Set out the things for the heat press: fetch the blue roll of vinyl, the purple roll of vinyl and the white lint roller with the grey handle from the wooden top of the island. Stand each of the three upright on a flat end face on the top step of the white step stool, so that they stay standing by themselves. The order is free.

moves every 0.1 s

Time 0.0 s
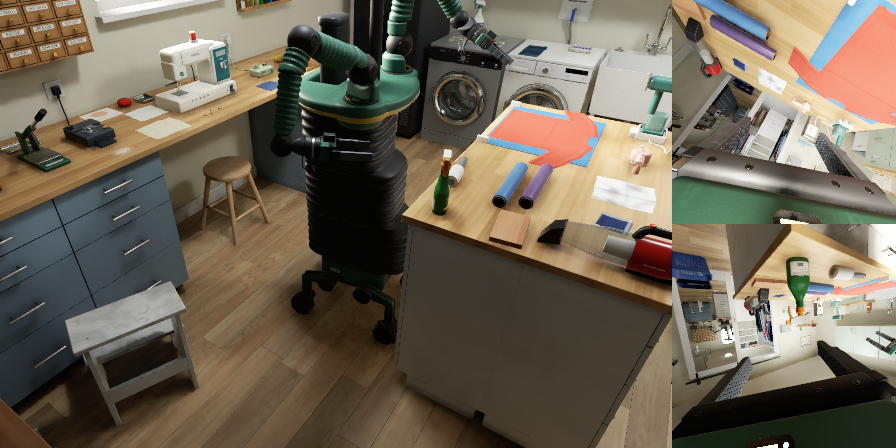C535 R527657573600507501498515599110e475585608 L672632722572550451543524587110e569543749

R500498501 L500499501
R500500501 L500501501
R500504501e500506500 L500504501e500505500
R500509502e500511500 L500509501e499511500
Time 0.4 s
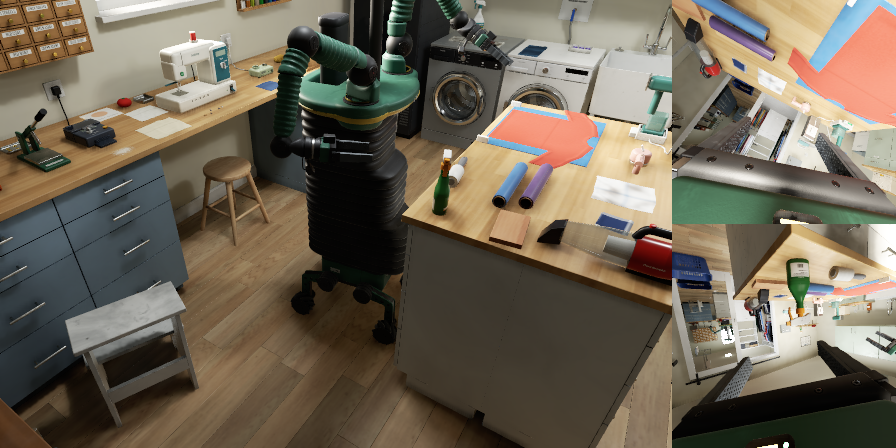C535 R527659573600507501498514599110e475586608 L672634722572550451543524587110e569543749

R500513502e500515500 L500514502e498516500
R500517501e500519500 L500518502e500519500
R501522501e499524499 L500523501e503521500
R501525501e499526498 L500526501e505522501
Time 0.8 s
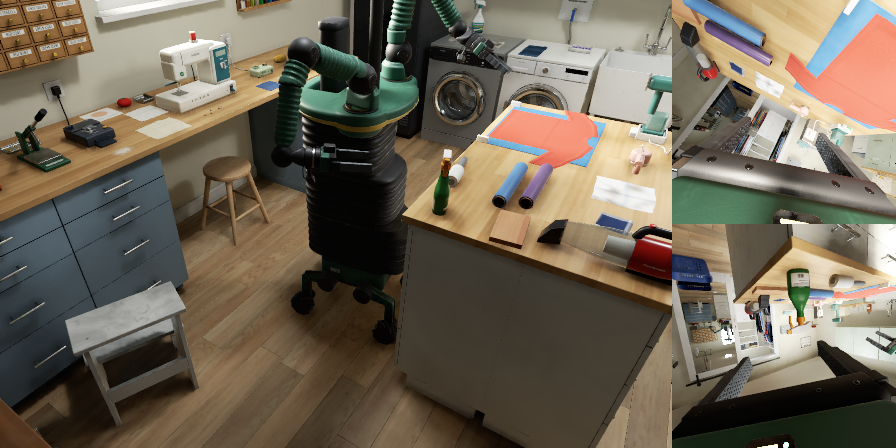C535 R527668573600507501498514599110e475594608 L672642722572550451543524587110e569551750

R500523501e500524499 L501523501e502522500
R500521501e500522500 L501522501e500522500
R500520501e500522500 L500521502e499522500
R500520501e500522500 L499521501e500522500
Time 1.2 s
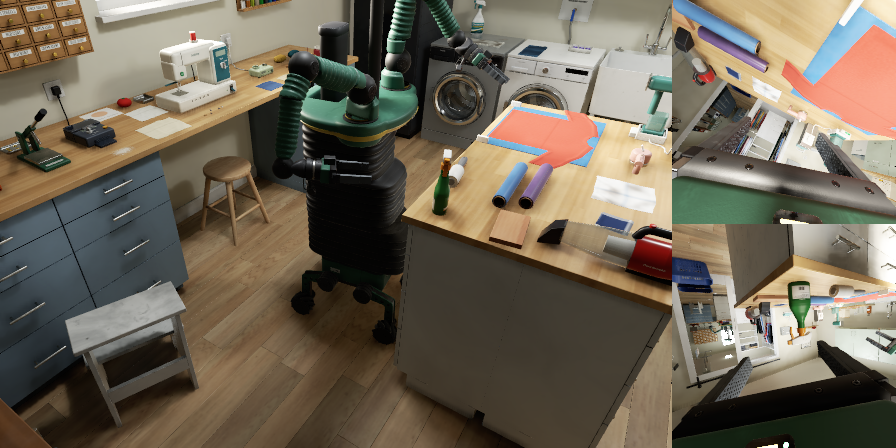C535 R527678573600507501498514599110e475604608 L672652722572550451543524587110e570560750

R500519501e500521500 L500519502e498521499
R500519501e500521500 L500520501e499521500
R500519501e500521500 L501519501e499521500
R500520502e500522500 L500521501e500521500
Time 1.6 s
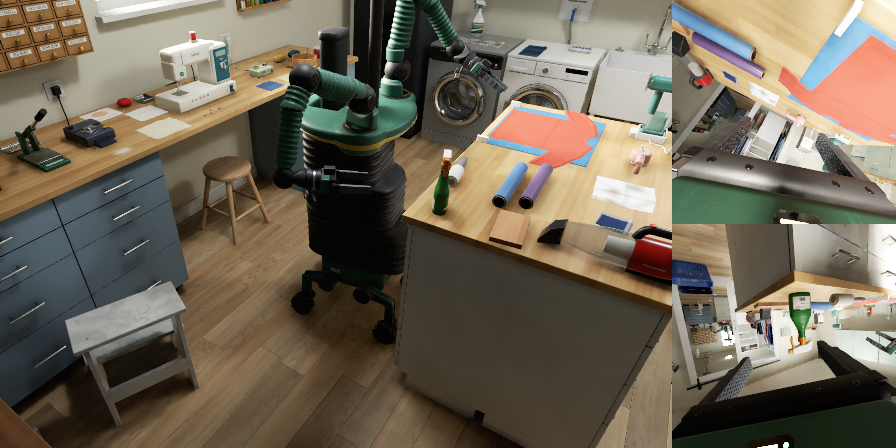C535 R527686573600507501498514599110e475613608 L672661722572550451543524587110e570569750

R500519502e500521500 L500520502e499521499
R500520501e500521500 L500520501e500521500
R500519501e500521500 L500519501e499521500
R500519501e500521500 L500520501e500521500
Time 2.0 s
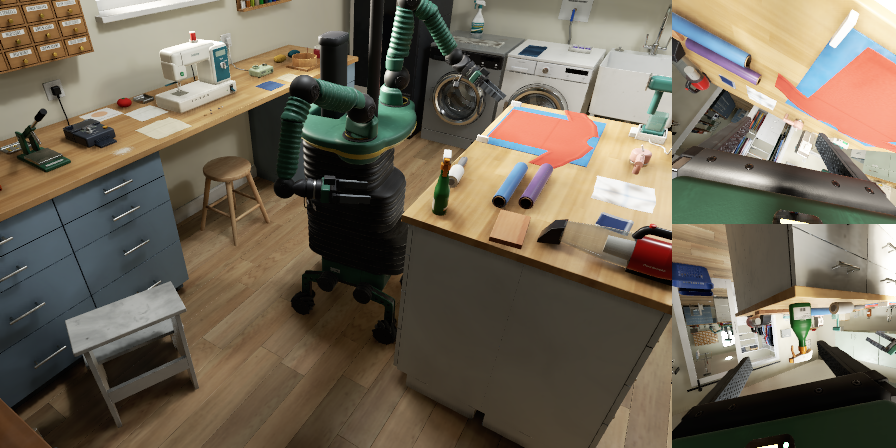C535 R527695573600507501498514599110e475622608 L672670722572550451543524587110e570578750

R500519501e500521500 L500520502e500521500
R500519501e500521500 L500520501e500521500
R500519501e500521500 L500520501e499521500
R500519501e500521500 L500520501e499521500
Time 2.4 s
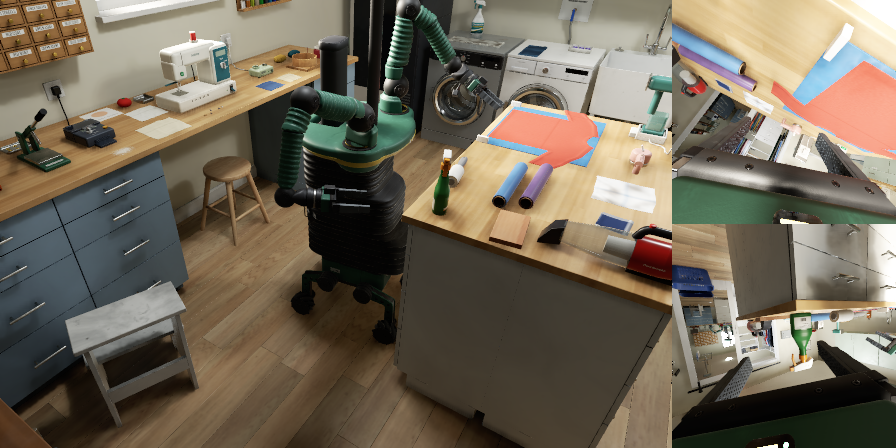C535 R527704573600507501498514599110e475630608 L672679722572550451543524587110e570587750

R500519501e500521500 L500519501e499521499
R500518501e500520500 L500519501e499521499
R500519501e500521500 L501519502e499521500
R500517501e501520500 L500518501e498521500
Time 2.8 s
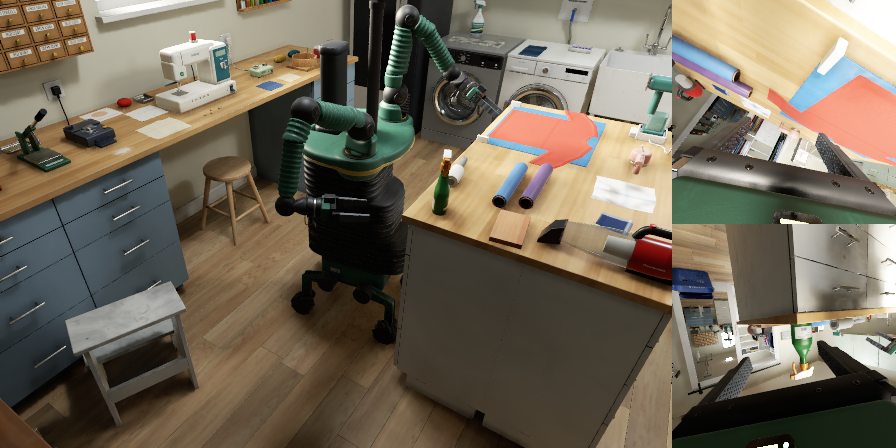C535 R527713573600507501498514599110e475639608 L672687722572550451543524587110e570595750

R501514501e502517501 L500515501e494521499
R501508501e501511502 L500509501e495515499
R500503501e500506501 L500504501e498507499
hold
